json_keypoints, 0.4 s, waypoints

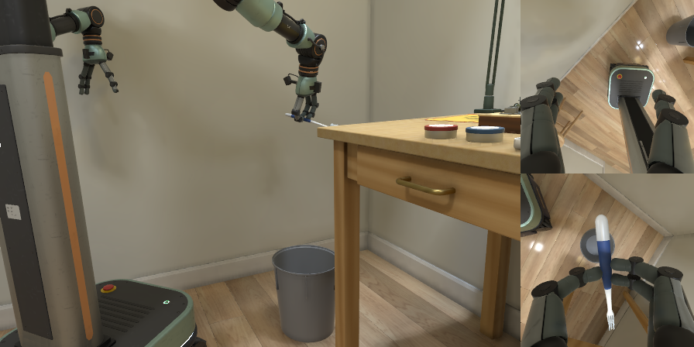R 505 -446 761, 23 20 -95, 96 -20 19, 10, tips 0 -15 129, 12 12 130, -12 12 131. L 329 237 895, 0 0 -100, 0 -100 0, 126, tips 0 75 145, 12 -74 147, -12 -74 147. Camera -653 -830 855, 88 42 -21, 42 -91 -5
{"right": {"points": [478.1, -470.4, 875.3, 491.1, -443.0, 758.2, 519.5, -448.9, 763.7], "thumb": [0.0, -14.8, 128.9], "index": [11.5, 12.1, 130.2], "middle": [-11.5, 11.6, 130.5]}, "left": {"points": [329.5, 236.8, 1015.1, 329.3, 164.0, 894.9, 329.3, 310.1, 895.3], "thumb": [0.0, 75.2, 145.4], "index": [11.5, -74.1, 146.5], "middle": [-11.5, -74.1, 146.5]}}

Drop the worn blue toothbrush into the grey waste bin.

{"right": {"points": [496.5, -440.6, 837.6, 522.7, -404.1, 725.9, 541.6, -408.6, 730.7], "thumb": [0.0, -10.8, 127.9], "index": [11.5, 7.4, 127.7], "middle": [-11.5, 6.6, 127.5]}, "left": {"points": [329.4, 237.0, 1015.0, 329.3, 164.1, 894.9, 329.3, 310.2, 895.1]}}
